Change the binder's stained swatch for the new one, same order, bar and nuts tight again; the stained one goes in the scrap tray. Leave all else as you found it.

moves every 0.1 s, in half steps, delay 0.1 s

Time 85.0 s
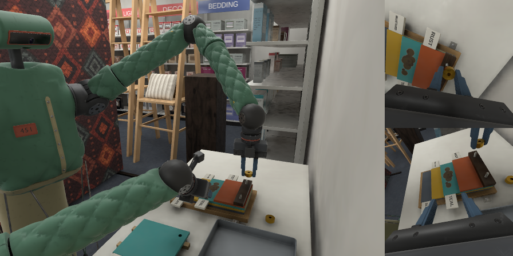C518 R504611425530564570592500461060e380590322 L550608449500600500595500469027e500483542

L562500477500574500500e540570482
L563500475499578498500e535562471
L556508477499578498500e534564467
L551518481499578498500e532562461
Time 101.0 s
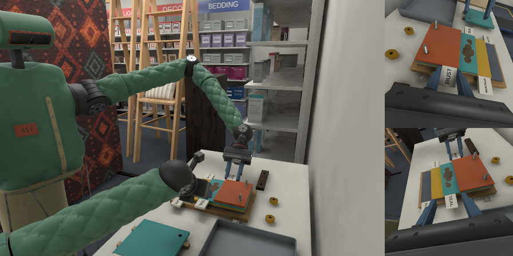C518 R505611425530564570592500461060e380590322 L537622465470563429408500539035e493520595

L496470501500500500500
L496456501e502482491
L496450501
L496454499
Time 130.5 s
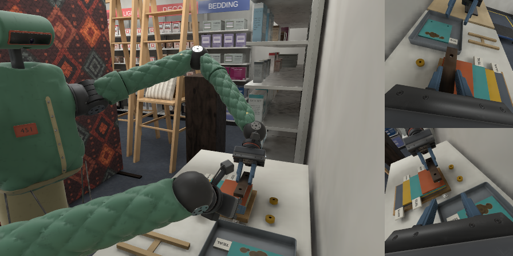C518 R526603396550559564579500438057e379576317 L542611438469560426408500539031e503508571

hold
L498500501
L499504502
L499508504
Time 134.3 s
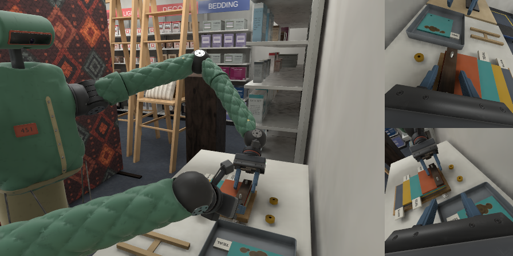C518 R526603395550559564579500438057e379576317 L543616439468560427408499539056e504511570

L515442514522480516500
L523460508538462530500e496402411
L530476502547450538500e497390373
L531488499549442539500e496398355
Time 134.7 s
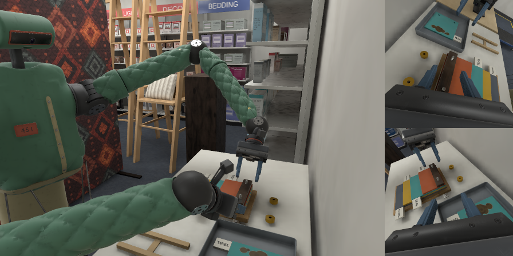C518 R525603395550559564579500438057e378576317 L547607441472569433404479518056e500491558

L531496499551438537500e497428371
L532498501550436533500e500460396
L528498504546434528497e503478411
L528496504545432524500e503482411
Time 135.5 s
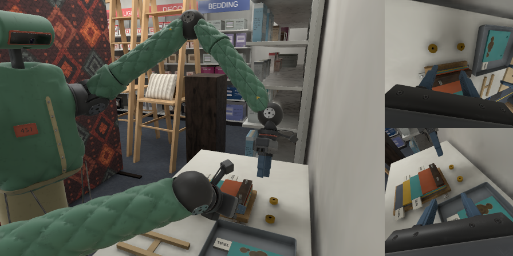C518 R526603395550559564579500438057e379576317 L561607441487594469455467417053e495473525

L526508503533432505500e525536465
L526514505530430502497e528544467
L526520503529430500500e531550464
L521534500526436496500e536558460
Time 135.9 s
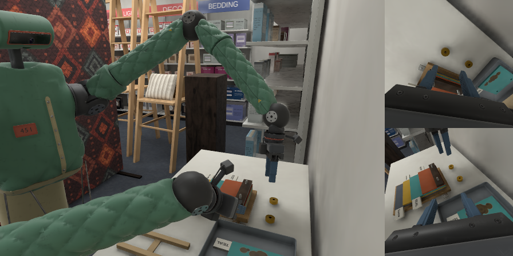C518 R526603395550559564579500438057e379576317 L567610442495599488504488401053e499478521

L518548499521448494500e539566461
L509556502513468496500e540576480
L502554501e540580501
L499544502e533570507
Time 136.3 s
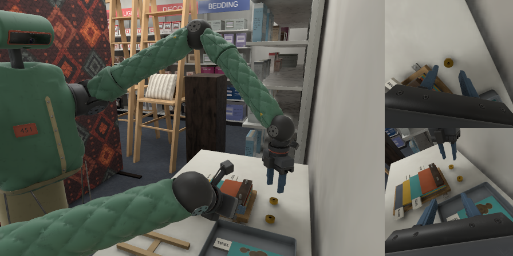C518 R526603395550559564579501438057e379576317 L571621441500600500535501406050e505489519

L496530501499500498500e525556501
L496514499
hold
hold
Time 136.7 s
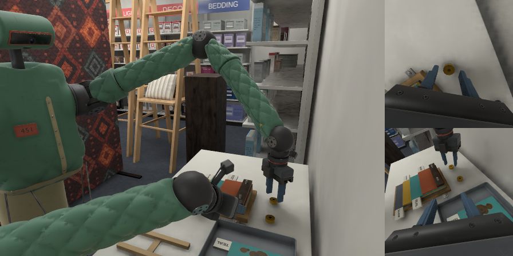C518 R526603395550559564579500438057e379576317 L571627442500600500535500406050e507493521

hold
hold
hold
hold
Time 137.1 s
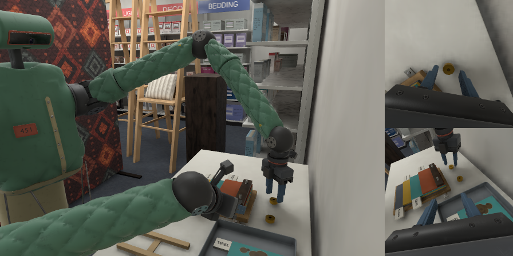C518 R526603395550559564579500438057e379576317 L571627442500600500535500406050e507493521

L498498501
hold
L496496501
hold
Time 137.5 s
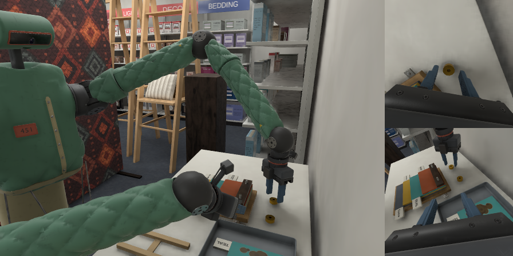C518 R526603395550559564579500438057e379576317 L571628442500600500535500406050e507493521

hold
L498506501e514532490
L498516501e519544494
L498522501e520548496
L498518501e517544495
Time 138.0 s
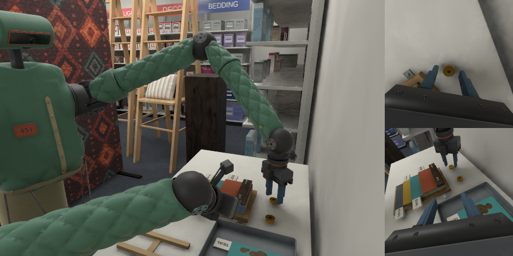C518 R526603395550559564579500438057e379576317 L571630442500600500535500406050e509497523

hold
L496498499
hold
hold
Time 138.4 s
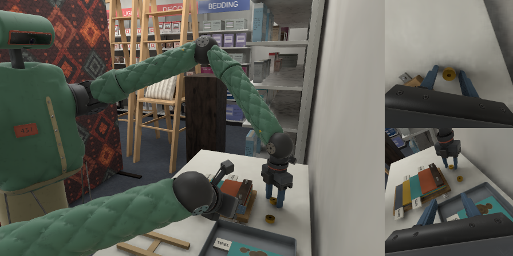C518 R526603395550559564579500438057e379576317 L571633442500600500535500406050e509499523

hold
hold
L498496501500500500460
L498496499500500500460
L498494499500500500460
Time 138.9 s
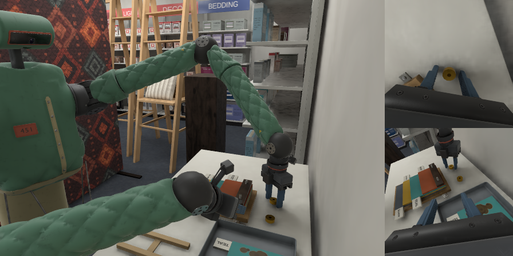C518 R526603395550559564579500438057e379576317 L571633442500600500535500406033e509499523

L498494501500500500467
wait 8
L496494499
hold
hold
hold
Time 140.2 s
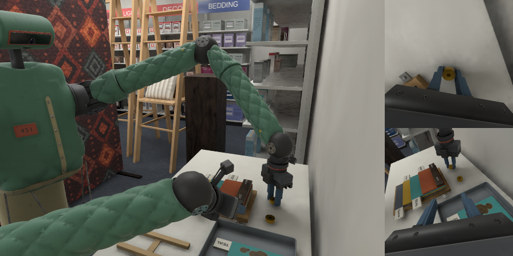C518 R526603395550559564579500438057e379576317 L571633442500600500535500406029e509499523

L498484499500494500500
L498470499500488500500
L496448499499480498500e503506510
L494428502500472500500e499500519
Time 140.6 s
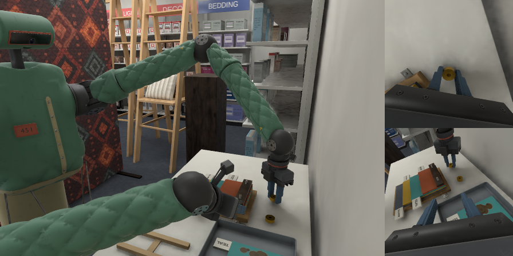C518 R526603395550559564579501438057e379576317 L571627441500600500543500410029e508497525

L495410504500462500500e490480509
L488408502500454500500e490480509
L465428508502438499500e489480518
L441454520500424500500e483468511
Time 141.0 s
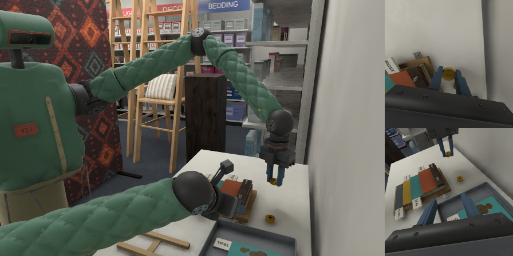C518 R525603395550559564579500438057e379576317 L568610443500600500572500431029e504489533

L425476527500416500500e476454497
L417488529501414502500e476454490
L425502527501426502500e492486509
L438510523501438502500e509522529
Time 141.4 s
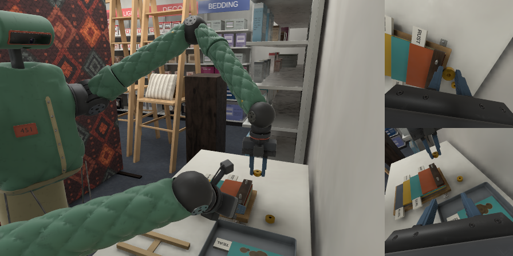C518 R525603395550559564579500438057e379576317 L552608449500600500599500483029e497477538

L465518515501462502500e518536518
L485520507500484500500e517528493
Le515520481
L493500498
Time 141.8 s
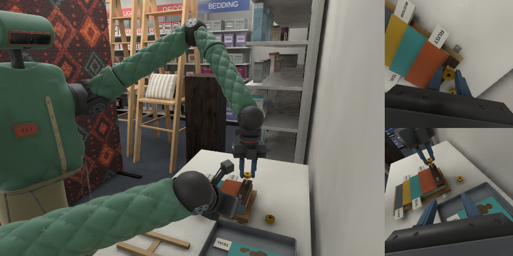C518 R526603395550559564579501438057e379576317 L548612451500600500600500501029e499480541

hold
hold
L496500501
L498506501
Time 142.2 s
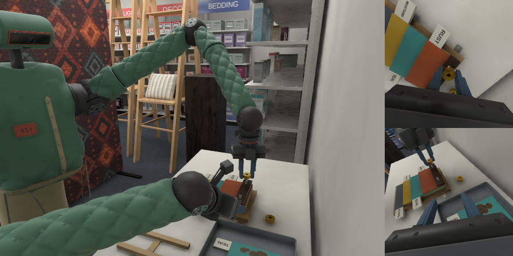C518 R525603395550559564579500438057e379576317 L547612451500600500600500500029e499480541

L498508501
L496506501
L496504499
L496502499
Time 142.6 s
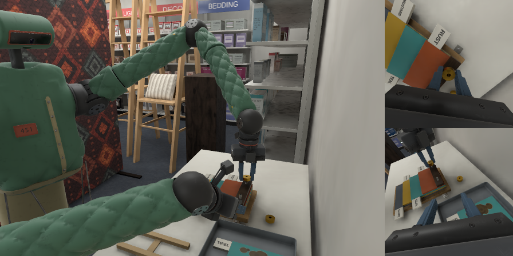C518 R526603395550559564579501438057e379576317 L547615451500600500600500500029e499481540

hold
hold
hold
L496502501
L496506501500504500500
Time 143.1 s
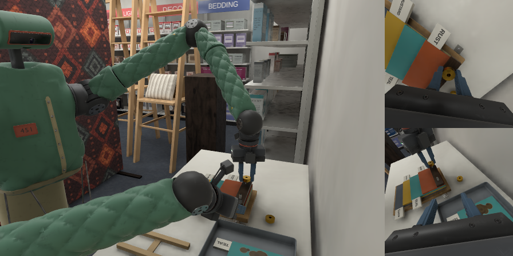C518 R526603395550559564579500438057e379576317 L547615451500600500600500500029e499481540

L496504501500526500500
L496500499500554500500
L494500502500584500500e524552518
L494500502500604500500
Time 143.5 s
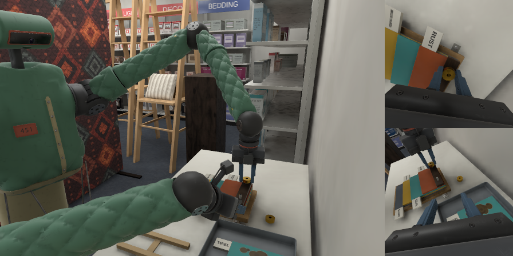C518 R526603395550559564579500438057e379576317 L548616451500600500594500465029e501486544

L494500502500612500500e523558522
L494500500500612500500
L492500502500612500500
L492500502500612500500e519548509
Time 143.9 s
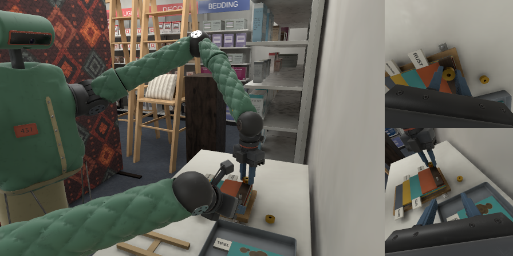C518 R526603395550559564579500438057e379576317 L548616450500600500539500408029e503494551

L492500502500614500500e518550511
L493500504500612500500e517546507
L493500504500614500500e516542504
L493500504500612500500e515538502
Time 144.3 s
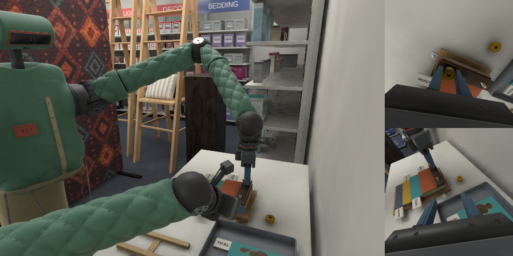C518 R526603395550559564579500438057e379576317 L548616450501600500458500409029e505501556

L493500506500612500500e514536498
L493500506501610502500e513534496
L493500506502612501500e513534496
L494500508502614501500e513532494
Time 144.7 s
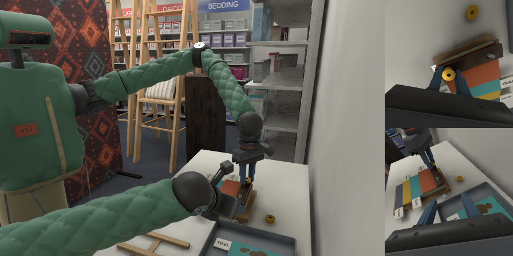C518 R525603395550559564579500438057e379576317 L548616450501600499405500468029e506506559

L496500507502614501500e512530492
L496500507502612499500
L498500507502610499500
L498500507502614499500e511524488
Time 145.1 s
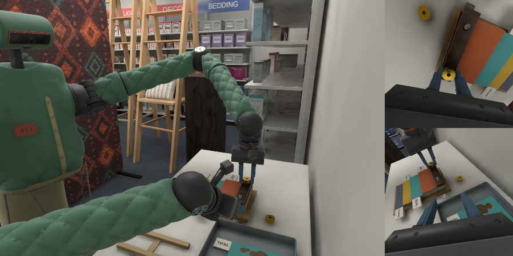C518 R525603395550559564579500438057e379576317 L547616450500600499412500548029e507510561

L498500507502612499500
L500500506502610499500e511522486
L499500504502612499500
L499500504501614498500e511522486
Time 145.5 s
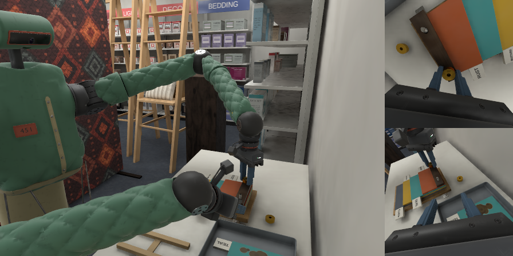C518 R525603395550559564579500438057e379576317 L547616450499600499475500597029e507514562

L499498504501612498500
L499498504500608500500
L499498502500582500500e506492477
L499496502499554498512e503472468
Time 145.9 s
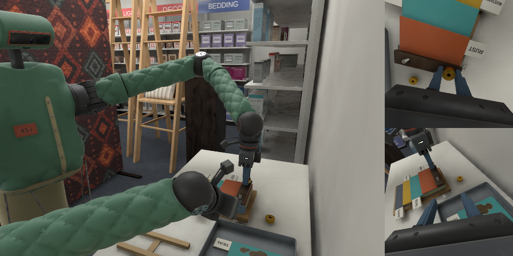C518 R526603395550559564579500438057e379576317 L547616450499600500547501588029e508514562

L499496502499526498500
hold
hold
L498496499502496499500e507494475
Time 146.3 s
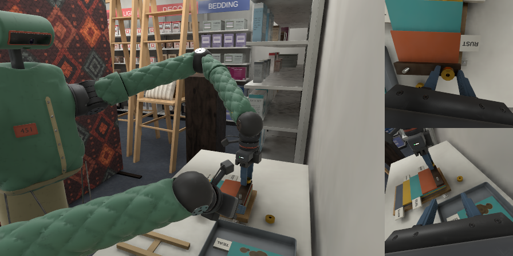C518 R526603395550559564579500438057e379576317 L548617451500600500557500582041e507511561

L498496499502474499500e505482469
L498494499500446500500
L496494499500418500500
L497496503500398500500
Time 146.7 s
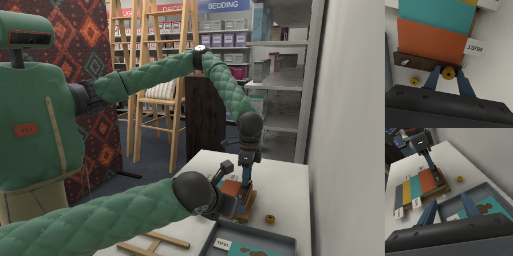C518 R525603395550559564579500438057e379576317 L547617450499600500523500597041e506507559

L498496501500390500500
L498498501500388500500e505486467
L498496501500388500500
L496496501500388500500
